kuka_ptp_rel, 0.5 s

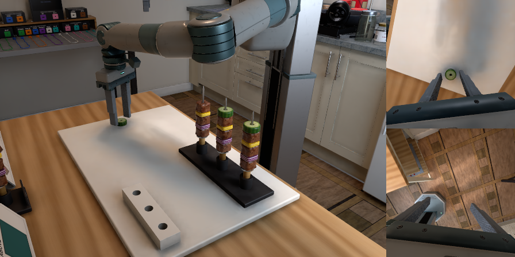R joints -18 128 24 123 -58 72 -130, 450 -369 294, 0 0 -100, -14 -99 0, 128. L joints 81 47 -90 101 -97 85 14, 607 282 40, -1 0 -100, 64 77 0, 56. Torso joints 722. Base. Camera 591 1272 496, -20 -87 -46, -98 21 1

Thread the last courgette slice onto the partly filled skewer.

L: PTP_REL {A1 -0.14, A2 0.00, A3 -0.02, A4 -0.08, A5 -0.11, A6 -0.11, A7 -0.06}
